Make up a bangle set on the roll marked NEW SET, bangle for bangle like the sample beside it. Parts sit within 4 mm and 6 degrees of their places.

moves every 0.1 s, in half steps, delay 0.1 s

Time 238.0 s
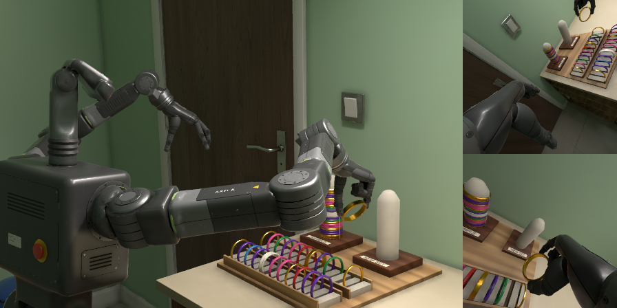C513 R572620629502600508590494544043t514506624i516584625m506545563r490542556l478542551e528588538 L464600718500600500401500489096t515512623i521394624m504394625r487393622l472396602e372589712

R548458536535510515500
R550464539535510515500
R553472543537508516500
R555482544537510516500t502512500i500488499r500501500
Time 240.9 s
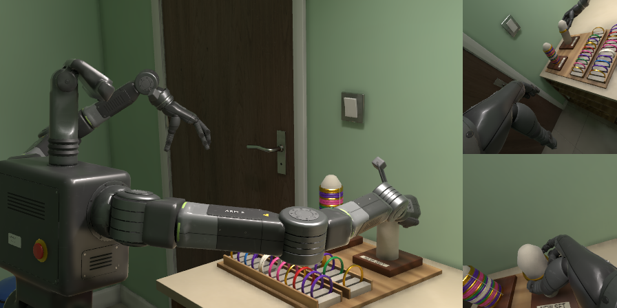C513 R599636651477554581596499528043t515507624i515584625m506545563r490543556l478542551e530610549 L464600717500600500401500489096t515512623i521394624m504394625r487393622l472396602e372589712

R497586501488500497500
R497578503488500497500
R495564502491500496500
R496550500493500497500
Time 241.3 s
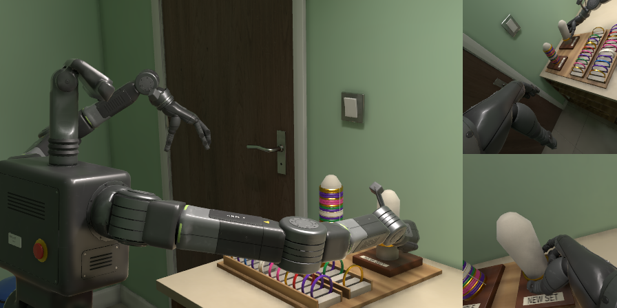C513 R598654651478560577596499528043t515507624i515584625m506545563r490543556l478542551e530616552 L464600717500600500401500489096t515512623i521394624m504394625r487393622l472396602e372589712

R498534499t500506500i501494500
R497520501496500498500t500499500i500499500
R498508499i500501500
R496500500t500499500i500502500
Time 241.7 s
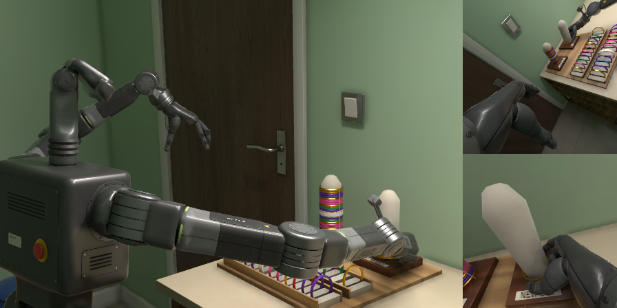C513 R599661651479563575596499528045t515505624i515585625m506545563r490543556l478542551e529619554 L464600717500600500401500489096t515512623i521394624m504394625r487393622l472396602e372589712

Rt500498500i500502500
Rt500497500i500503500
R498496499t500496500i500506500m500499504r500499502l500499501
Rt500498500m500498507r500498506l500498505
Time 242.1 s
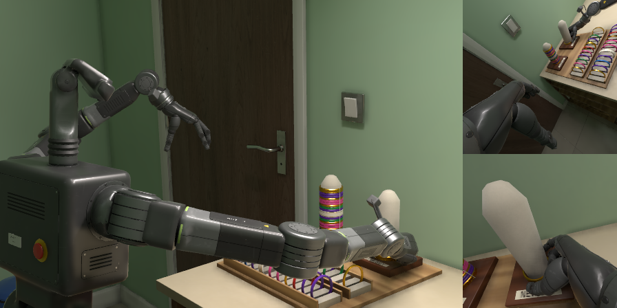C513 R598661651479563575596499528049t515503624i515588625m506545563r490543556l478542551e529619554 L464600717500600500401500489096t515512623i521394624m504394625r487393622l472396602e372589712

R500494496i500503500m500498507r500499505l500499504
R502488481494500498500m500500506r500499503l500499503
R507480464489498495500m500500504r500500502l500500502
R508472451478496490500m500500503r500500502
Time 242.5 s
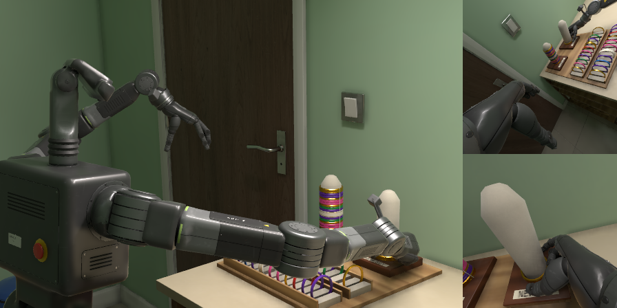C513 R599660649480565573596498528051t515502624i515592625m507543572r490541562l478540556e529619554 L464600718500600500401500489096t515512623i521394624m504394625r487393622l472396602e372589712

R503468449469494486500r500500502l501500502
R492460448464492482500r500500502
R478458456464492482500r500500502l501500502
R466456463465492485500
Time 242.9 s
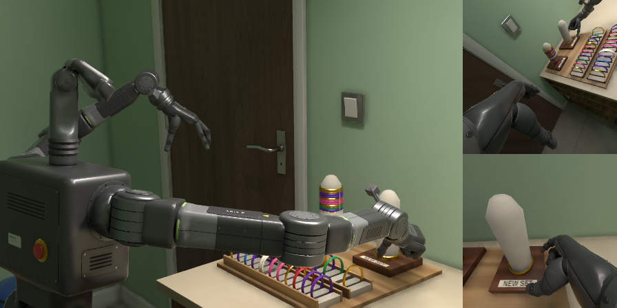C513 R600655638484581557594495533051t515502624i515592625m506543574r490541564l479540558e530610547 L464600717500600500401500489096t515512623i521394624m504394625r487393622l472396602e372589712

R459456469465492485500r500499501
R453456473463492484500r500499501l500499501
R449460478463492484500
R444462484463492484500
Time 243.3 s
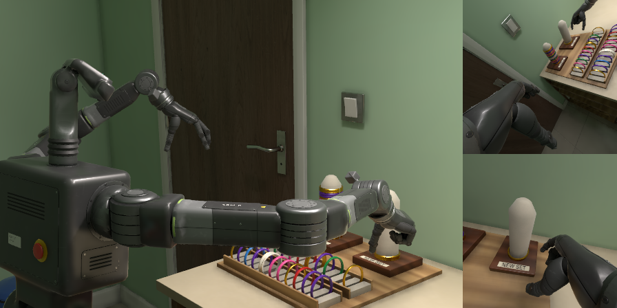C513 R592647631492593535592493539051t515502624i515592625m506543574r490540566l479539560e529602539 L464600717500600500401500489096t515512623i521394624m504394625r487393622l472396602e372589712

R439466491463492484500
R433472499463492484500
R430478506463492484500
R429482513463492484500e505472528
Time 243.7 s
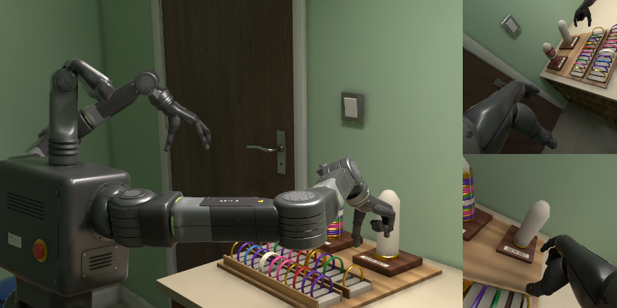C513 R580641628503599510589493545051t515502624i515592625m506543574r490540566l479539560e528598537 L464600717500600500401500489096t515512623i521394624m504394625r487393622l472396602e372589712

R429486517463492484500e506476535
R428492519463492484500e508480547
R428498521463492484500e508486556
R431504522463492484500e507484560
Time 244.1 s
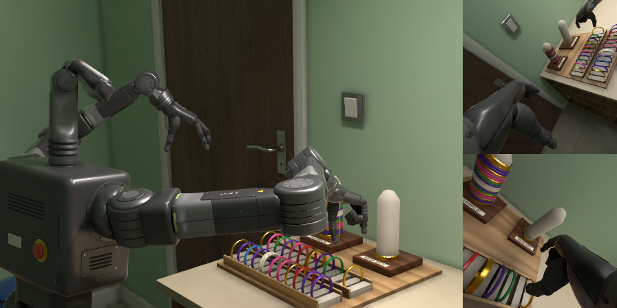C513 R567640630515598486586494551051t515502624i515592625m506543574r490540566l479539560e530593543 L464600718500600500401500489096t515512623i521394624m504394625r487393622l472396602e372589712

R432514521463492484500e505484570
R442528518465492485500
R452540514467492486500
R470544509474494489500
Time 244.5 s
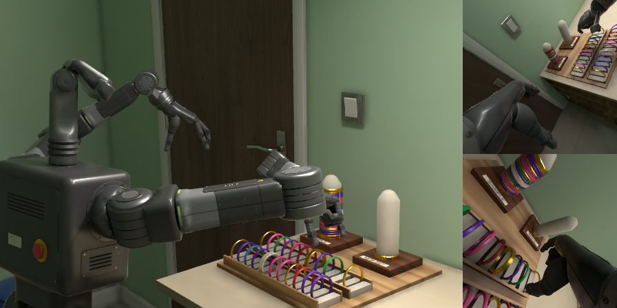C513 R555643633527589464582498557051t515502624i515592625m506543574r490540566l479539560e530590556 L464600718500600500401500489096t515512623i521394624m504394625r487393622l472396602e372589712

R487536505485498494500
R496522500
R498508499498500499500
R499498497
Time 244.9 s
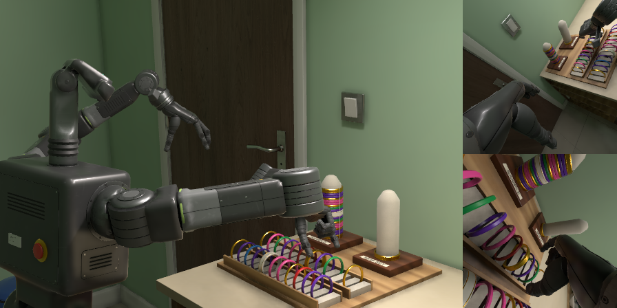C513 R553650634532584456581500558051t515502624i515592625m506543574r490540566l479539560e530592564 L464600718500600500401500489096t515512623i521394624m504394625r487393622l472396602e372589712

hold
hold
R500520500
R500542500t500502500i500496500
R498550499t500508500i500491500
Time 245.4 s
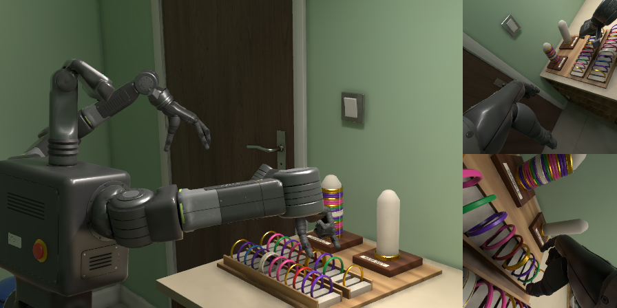C513 R553651634532584456581500559051t515502624i515592625m506543574r490540566l479539560e530593564 L464600718500600500401500489096t515512623i521394624m504394625r487393622l472396602e372589712

R498538499t500511500i500488500
R498524499t500510500i500494500
R498510499t501500500i501498500
Rt503505500i501493500r500500499l500501499
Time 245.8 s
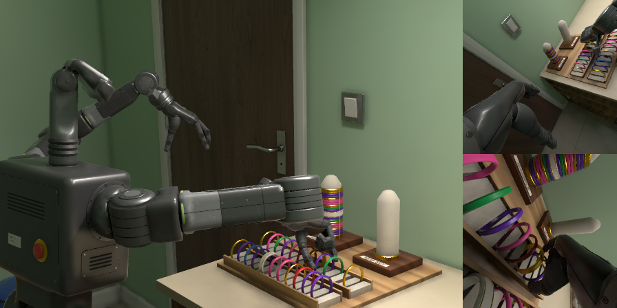C513 R553659634532584456581500559042t513507624i514585625m506543574r490540566l479539560e531596565 L464600718500600500401500489096t515512623i521394624m504394625r487393622l472396602e372589712

R498502499t503509500i501488500m500500497r500500497l501500497
Rt502513500i501487500l501500497
Rm500500497r500500497l501500497
R499500497t502514500m500500497r500500497l501500497
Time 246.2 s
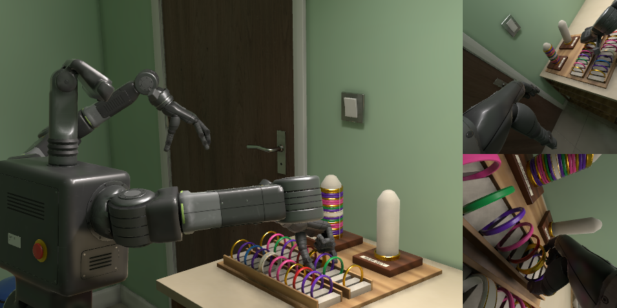C513 R553660634532584456581500559042t514507624i515584625m507543571r490540564l479539557e531597565 L464600718500600500401500489096t515512623i521394624m504394625r487393622l472396602e372589712

R499490497m500500497r500500497
R499470497i501488499m500500497r500500497l500500498
R499446497507502503500
R500428496518504508500t501513499m500500497r500501497l500501498
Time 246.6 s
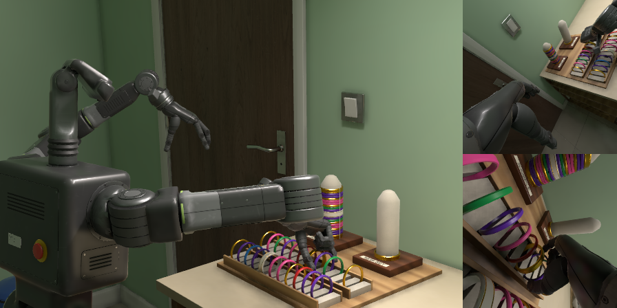C513 R553658634532584456581500559041t515507625i515584626m507543568r491540560l479539554e531596565 L464600718500600500401500489096t515512623i521394624m504394625r487393622l472396602e372589712

R505420493527506514500
R509418495532508516500
R518422499536510518500m500501498r499501499l500501499
R525426502537510516500
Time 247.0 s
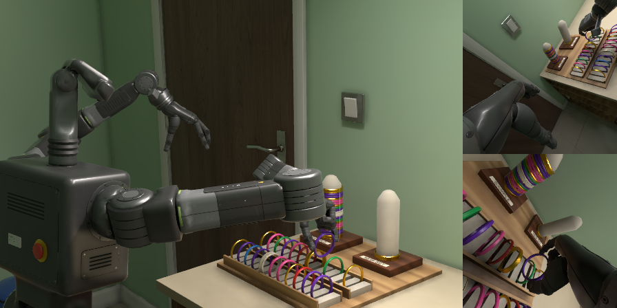C513 R554643634523592469583497555041t516507624i515584625m507543565r491541557l479540552e531591556 L464600717500600500401500489096t515512623i521394624m504394625r487393622l472396602e372589712

R534430506537508516500
R542434509536508518500m500501499r500501499l500501499
R545440511534508517500
R551444513537510516500
